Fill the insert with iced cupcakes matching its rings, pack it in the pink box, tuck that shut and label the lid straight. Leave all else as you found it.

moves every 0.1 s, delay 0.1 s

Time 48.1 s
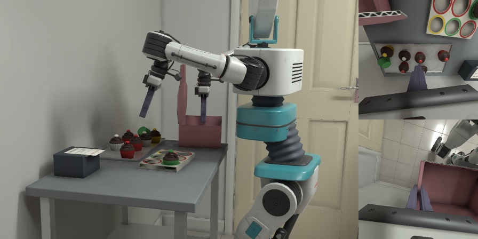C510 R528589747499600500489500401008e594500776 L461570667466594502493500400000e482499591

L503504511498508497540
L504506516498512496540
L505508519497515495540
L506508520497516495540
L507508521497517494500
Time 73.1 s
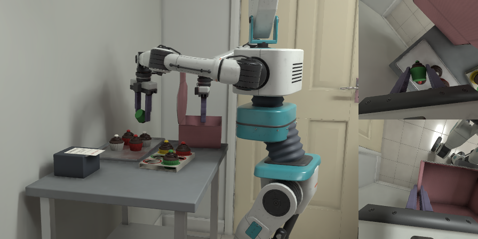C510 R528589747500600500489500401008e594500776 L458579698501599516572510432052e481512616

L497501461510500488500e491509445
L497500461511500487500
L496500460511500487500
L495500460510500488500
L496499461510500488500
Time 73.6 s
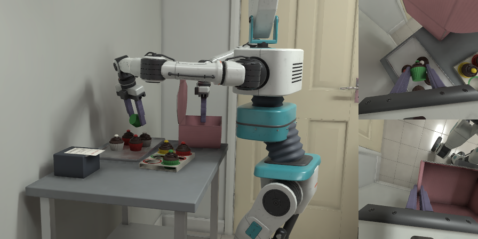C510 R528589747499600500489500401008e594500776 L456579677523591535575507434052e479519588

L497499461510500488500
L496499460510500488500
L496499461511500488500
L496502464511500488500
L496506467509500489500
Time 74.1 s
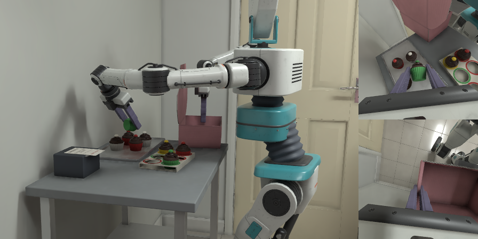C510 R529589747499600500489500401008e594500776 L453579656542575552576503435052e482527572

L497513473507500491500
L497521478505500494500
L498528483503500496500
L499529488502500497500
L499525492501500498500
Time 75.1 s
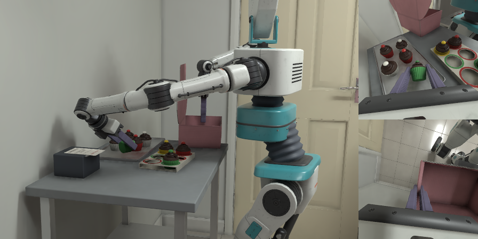C510 R528589747499600500489500401008e594500776 L452595643550563559576500435052e484538571

L500504500
L500508500
L500509500
L500508500500500500516
L500505500
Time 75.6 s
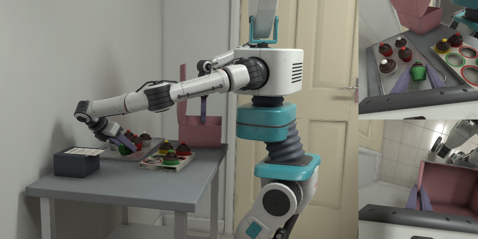C510 R528589747499600500489500401008e594500776 L452599643550563559576500435052e484539572

L500502500
hold
hold
hold
hold
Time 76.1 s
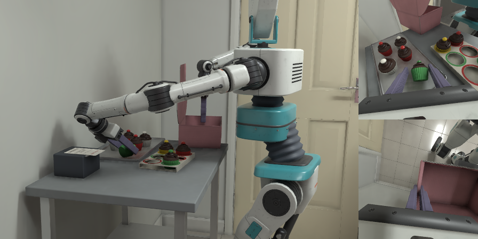C510 R528589747499600500489500401008e594500776 L452599643550563559576500435068e484539572

hold
hold
hold
hold
hold
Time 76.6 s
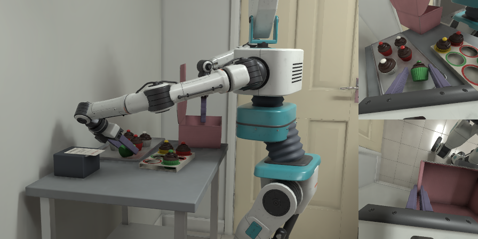C510 R528589747499600500489500401008e594500776 L452599643550563559576500435068e484539572

hold
hold
hold
hold
L500500500498500502500
L500500500495500505500e500491493
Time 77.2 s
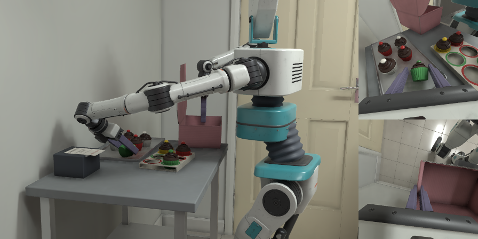C510 R528589747499600500489500401008e594500776 L452599643549565558576500435068e484539572

L500501499491500508500
L499501498488500510500
L500501498486501511500
L500500498486501512500
L499500499486500513500
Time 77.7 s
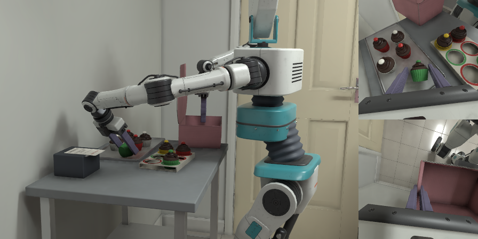C510 R528589747499600500489500401008e594499776 L452600642538582544575500434068e485531567

L499501498486500512500
L499501498485500512500
L499500499485500512500e497485505
L500500499486501512500
L500500498486501512500
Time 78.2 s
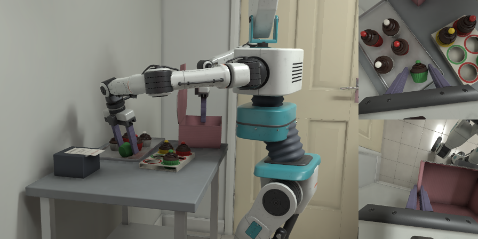C510 R528589747499600500489500401008e594499776 L451600641516597519575501434068e483524568

L500500498486500512500
L499500499486500512500
L499501499485501512500
L500500499485501512500
L500499499486500512500
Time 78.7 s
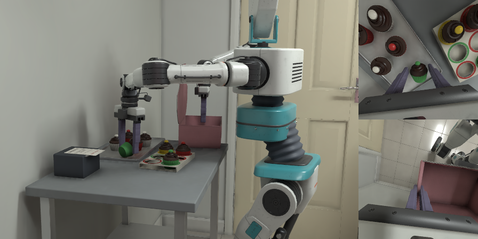C510 R528589747499600500489500401008e594499776 L451600641493599493574500433068e481520577

L500500498486500512500
L500500498486500512500
L499500499487501511500
L499500499490501508500
L500500499494500505500
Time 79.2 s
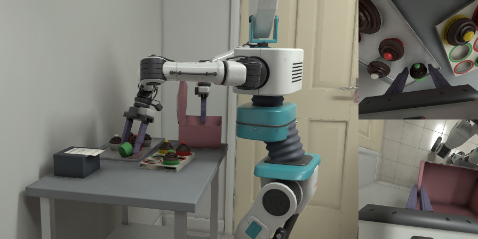C510 R528589747499600500489500401008e594499776 L450600640472591469574500432068e478519590

L500499500497500503500
hold
L500500500
hold
L500500500500500500497
L500500500500500500496
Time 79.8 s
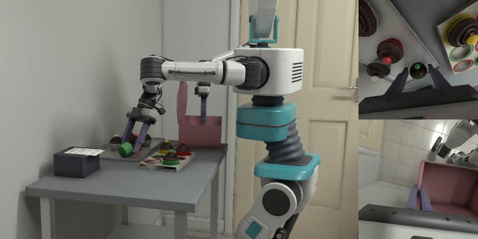C510 R528589747499600500489500401008e594499776 L450600640468588465574500433068e478519592

hold
hold
L500500500500500500497
hold
L500500500500500500497
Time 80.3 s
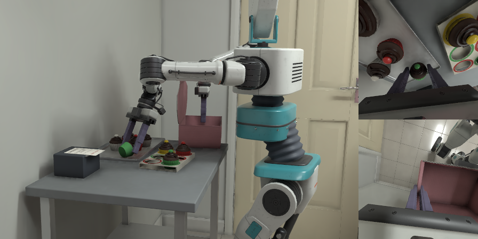C510 R528589747499600500489500401008e594499776 L450600640468588465574500432061e478519592

hold
L500500500500500500497
hold
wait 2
L500500500500500500497
L500500500500500500496
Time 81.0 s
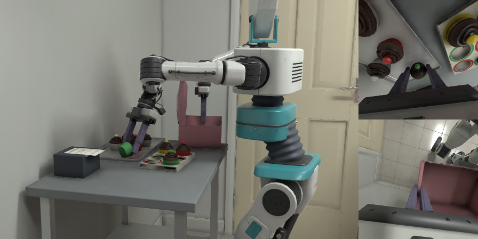C510 R528589747499600500489500401008e594499776 L450600640468588465574500433055e478519592

hold
hold
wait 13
L500492500502500498500
L501482500503500497500
L503470498505500495500e503483485
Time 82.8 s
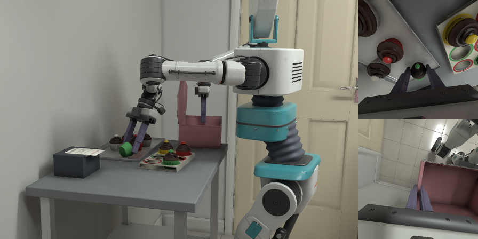C510 R528589747499600500489500401008e594499776 L450598640470589467574500433052e479517589

L505464497506500493500
L508473496509500491500
L511488496512501489500
L514497495513501488500
L515499495513501487500
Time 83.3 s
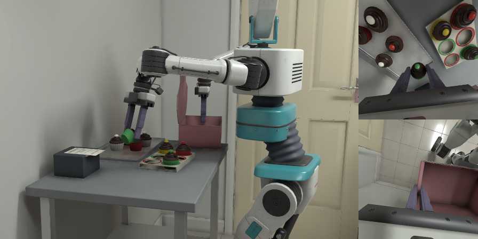C510 R528589747499600500489500401008e594500776 L455585638484597483573500432052e482513575

L516500495513501487500
L517500494512501487500
L517500493512501488500
L517499493513500488500
L517499493513500487500
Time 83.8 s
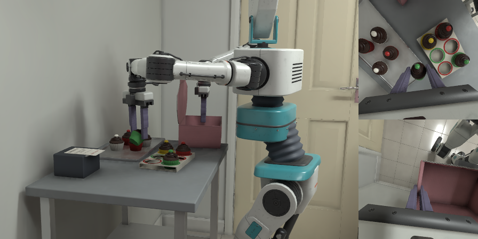C510 R528589747499600500489500401008e594500776 L464585635508599506572499430052e488517559

L517499493513501487500
L517498494513501487500
L517498493513501487500
L517498493513501488500
L516498493513501488500
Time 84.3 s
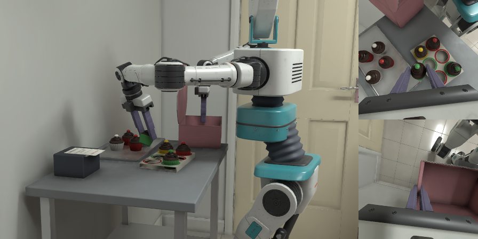C510 R528589747499600500489500401008e594500776 L473584631532590530570499429052e495522548

L516497493512501487500
L516497493512501487500
L515497494512500489500
L512497494510500491500
L509497495507501493500
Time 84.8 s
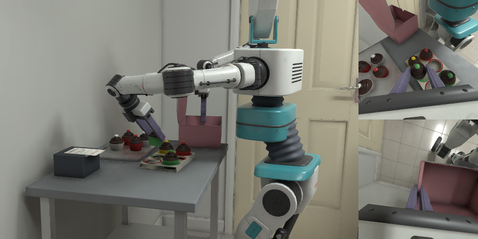C510 R528589747499600500489500401008e594500776 L481583627550572548569500428052e501525542

L506498497505501495500
L503499499502500497500
L501500499
hold
hold
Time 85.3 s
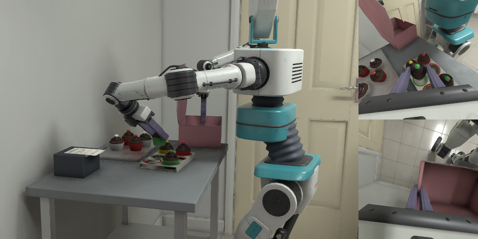C510 R528589747499600500489500401008e594500776 L483582626555566552569500428052e501525541

hold
L501509501
L501518501
L500523500e497502503
L500524500
L500520501
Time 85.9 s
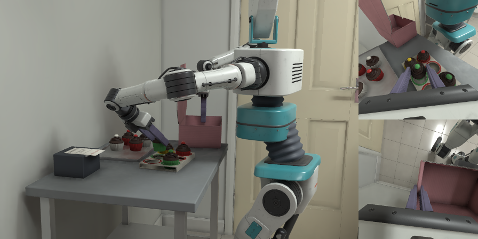C510 R528589747499600500489500401008e594499776 L484591626555565552569500427052e500527543

L500515500500500500516
L500512500
L500510500
L500506500
hold
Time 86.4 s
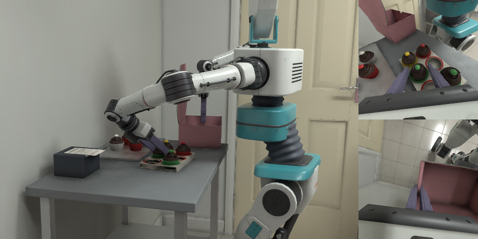C510 R528589747499600500489500401008e594499776 L484597626555565552569500427068e499529544

hold
L500500499
hold
L500500500
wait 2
L500490500
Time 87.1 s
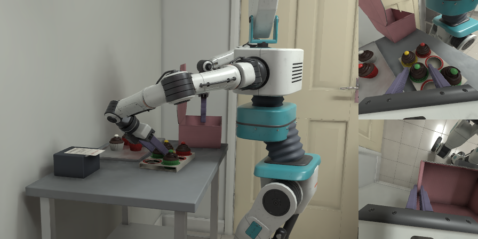C510 R528589747499600500489500401008e594499776 L484598626555565552569500427068e499529544

L500478501
L497468505499501502500
L493465511498502504500
L485477525495504508500
L478493538492507512500e470492535
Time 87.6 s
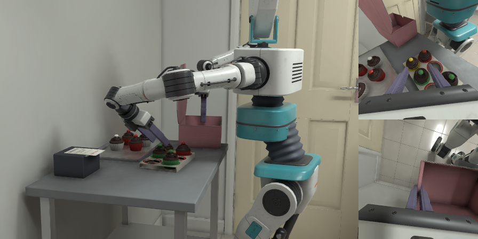C510 R529589747499600500489500401008e594499776 L481584630553569549568501426068e497525546

L473500544491508514500
L472501545491507515500
L472502545491507515500
L472502545491507515500
L472502545491507515500
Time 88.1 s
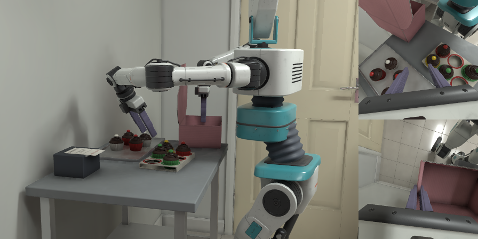C510 R529589747499600500489500401008e594500776 L467584654538588529555504417068e481520574

L471501545491508516500
L471501545491508516500e493485566
L471501545491507515500
L471501543491507515500
L473501539492507514500
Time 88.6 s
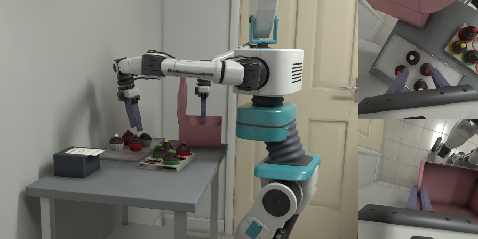C510 R528589747499600500489500401008e594500776 L452584678515598509542502409068e480514611

L479500530494505511500
L486500521496503508500
L492501510
hold
L499501499500500501500
